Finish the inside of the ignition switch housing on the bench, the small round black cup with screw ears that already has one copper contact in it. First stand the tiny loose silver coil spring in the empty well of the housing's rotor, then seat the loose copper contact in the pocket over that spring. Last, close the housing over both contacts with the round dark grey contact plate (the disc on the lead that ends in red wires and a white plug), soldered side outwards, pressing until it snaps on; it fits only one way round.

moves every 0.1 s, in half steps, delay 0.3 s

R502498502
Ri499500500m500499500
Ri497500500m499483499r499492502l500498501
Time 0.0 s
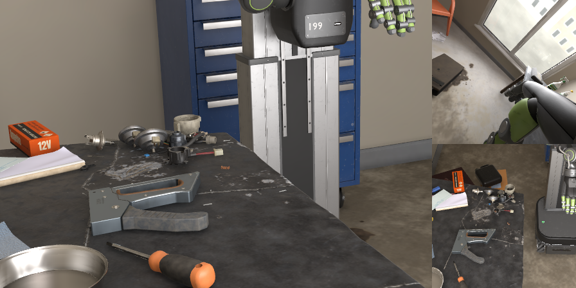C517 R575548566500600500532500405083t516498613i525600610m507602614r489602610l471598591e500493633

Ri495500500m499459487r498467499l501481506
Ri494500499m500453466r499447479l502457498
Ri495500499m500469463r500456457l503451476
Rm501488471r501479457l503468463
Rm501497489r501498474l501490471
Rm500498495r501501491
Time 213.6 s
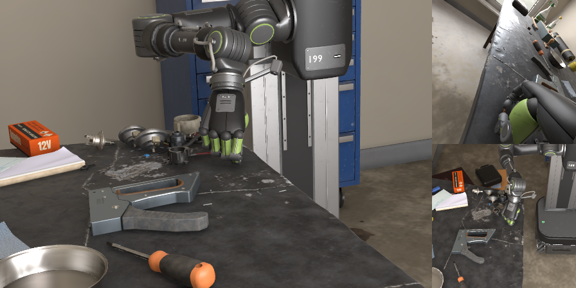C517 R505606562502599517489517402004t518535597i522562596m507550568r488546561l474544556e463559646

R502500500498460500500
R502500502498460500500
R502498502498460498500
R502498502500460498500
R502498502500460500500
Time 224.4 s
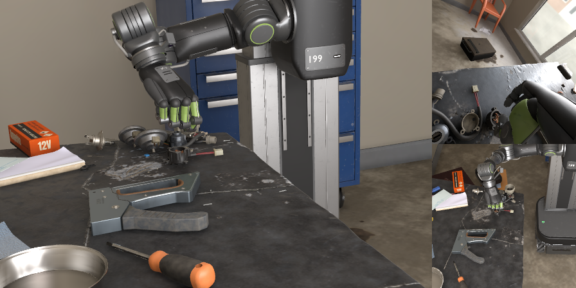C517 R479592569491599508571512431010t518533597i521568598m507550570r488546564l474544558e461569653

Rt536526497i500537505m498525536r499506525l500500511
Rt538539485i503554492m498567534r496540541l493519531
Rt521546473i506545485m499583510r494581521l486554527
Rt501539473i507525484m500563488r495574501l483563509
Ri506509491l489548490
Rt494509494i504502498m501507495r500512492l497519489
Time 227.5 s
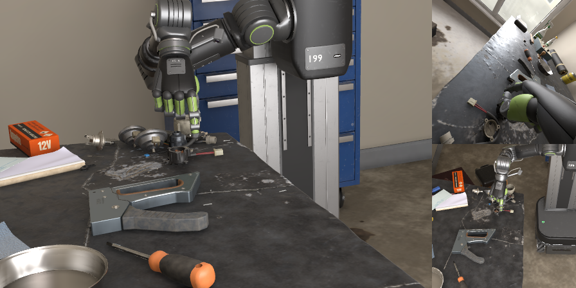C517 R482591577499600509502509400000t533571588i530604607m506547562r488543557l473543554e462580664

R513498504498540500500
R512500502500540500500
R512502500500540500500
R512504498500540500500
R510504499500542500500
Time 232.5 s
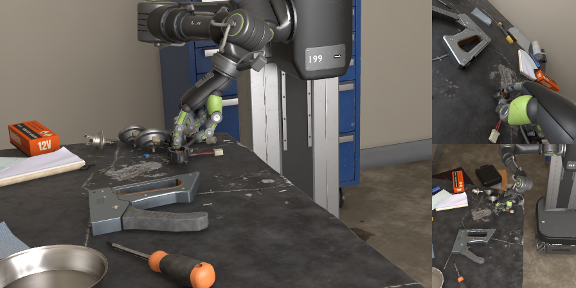C517 R490598572509600502402509485000t529560599i530604607m506547562r488543557l473543554e466551640

Rt499498502
Rt499498502
Rt499498502
Rt499498502
Rt499498502
Rt499498502
Rt499498502
Rt499498501
R502500500t499498501
R502502500t499498501
R504504499t499498501
R502504502t499498501
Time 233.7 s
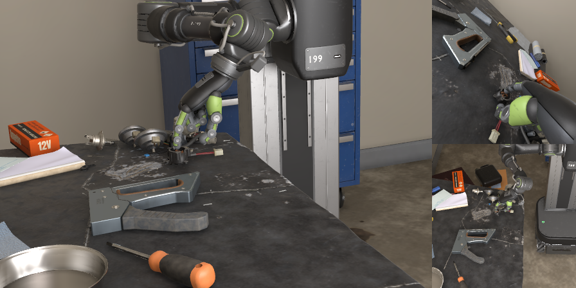C517 R490598572509600502402509485006t526553606i530604607m506547562r488543557l473543554e466551640

R502502502t499498501
Rt499498501
Rt499498501
Rt499498501
Rt499498501
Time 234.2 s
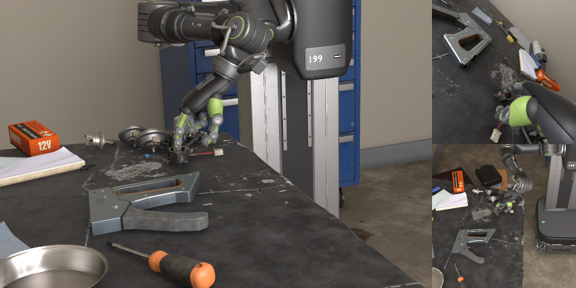C517 R490599572509600502402509485009t525550607i530604607m506547562r488543557l473543554e467551640

Rt499497501
hold
Rt499497501
hold
Rt499497501
hold
R500500502t499497501
R501500504
Rt500497501
hold
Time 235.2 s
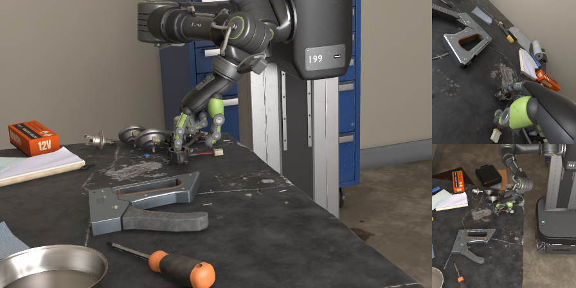C517 R490599572509600502402509485015t522544610i530604607m506547562r488543557l473543554e467551640

Rt500498501
Rt500498501
R500498502t499497501
hold
Rt499497501
Rt500497501
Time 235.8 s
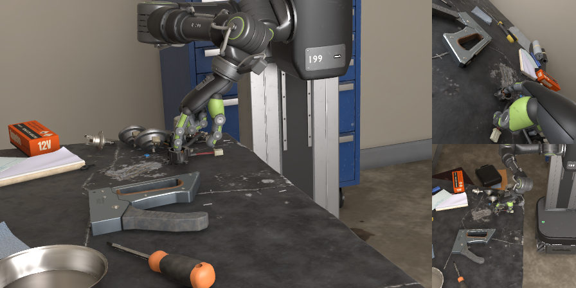C517 R490599572509600502402509485019t522540611i530604607m506547562r488543557l473543554e466551640

R502498500t500497501
Rt500497501
R504498499t499497501
R504500499t499497501
Rt499497501
Rt500497501
Rt500497501
R500498502t500497501
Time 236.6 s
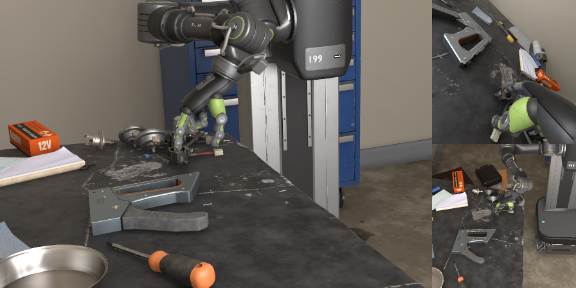C517 R491599572509600502402509485025t521534613i530604607m506547562r488543557l473543554e467551640

R501498504t499497501
Rt499497501
Rt499497500
Rt500498500
Rt500498500
Rt500497500
hold
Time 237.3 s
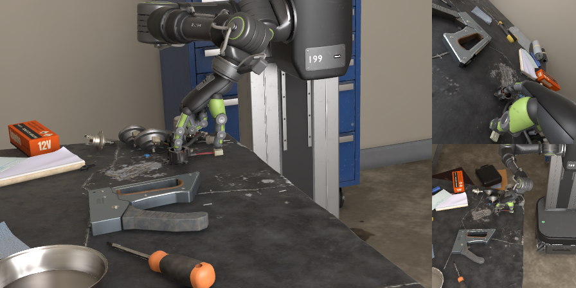C517 R491599572509600502402509485031t520528615i530604607m506547562r488543557l473543554e466551640

Rt500497500
Rt500497500
hold
R500498502t499497500
Rt499497500
hold
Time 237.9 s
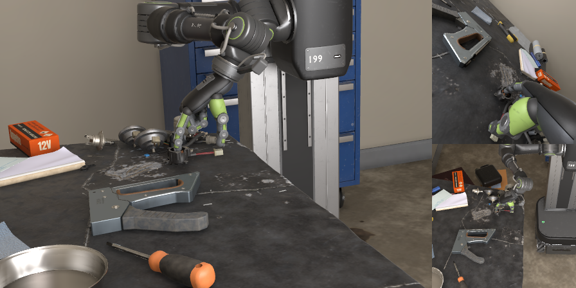C517 R491599572509600502402509485037t519522615i530604607m506547562r488543557l473543554e466551640

R500498502t500497500
Rt500497500
Rt500497500
Rt499497500
Rt499497500
Rt499497500
Rt500497500
Rt500497500
R502498502t500497500
hold
Rt500498500
R503498504t500498500
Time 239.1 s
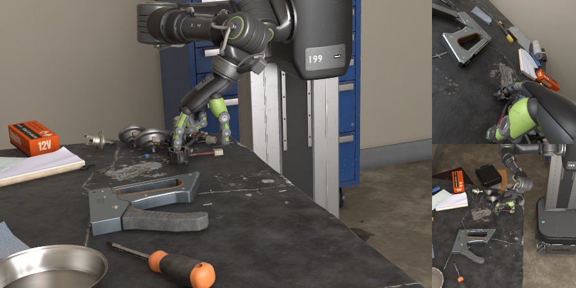C517 R490599572509600502402509485046t518513615i530604607m506547562r488543557l473543554e466552640

hold
hold
hold
R502500500t500499500
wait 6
R500500502
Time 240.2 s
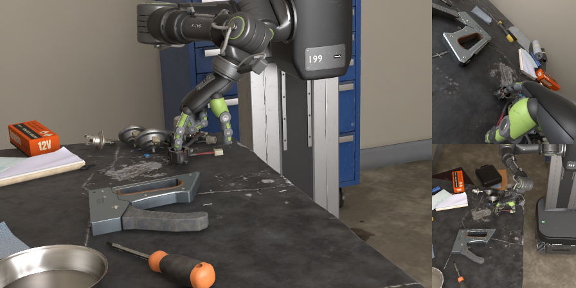C517 R491599573509600502402509485049t517510615i530604607m506547562r488543557l473543554e466552640

hold
R501498504
R501498504500502500500
hold
hold
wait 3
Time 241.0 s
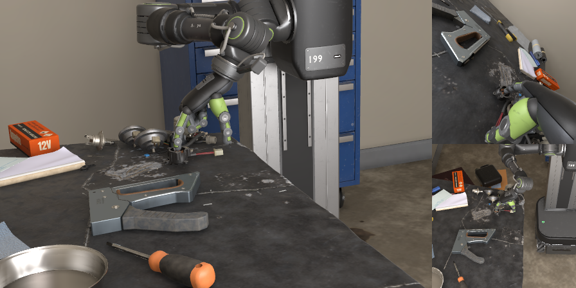C517 R490599573509600501401509486049t517510615i531604607m506547562r488543557l473543554e466552641

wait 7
R502498500
R502496500
R502494500
R500490502
R501486504
R501484506
R501486506
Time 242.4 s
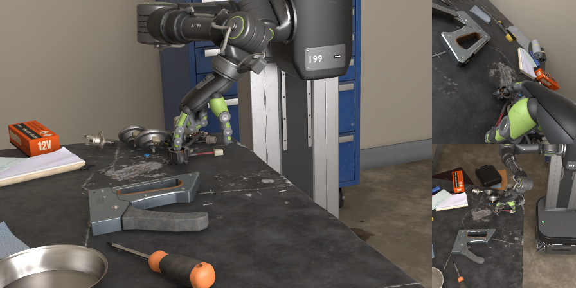C517 R490599573509600502401509486049t517510615i531604607m506547562r488543557l473543554e466552640

R501488506
hold
hold
hold
R501502494
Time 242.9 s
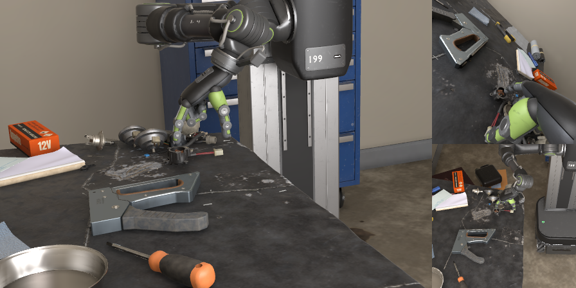C517 R490596574509600501401509486049t517510615i531604607m506547562r488543557l473543554e466552641

R500506488
R502508488
R503508493
R502506498
R500506500
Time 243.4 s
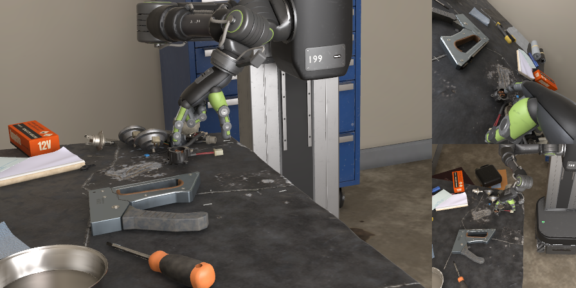C517 R490596573509600501401509486049t517510615i531604607m506547562r488543557l473543554e466551640

hold
hold
hold
R502500502
R502502500
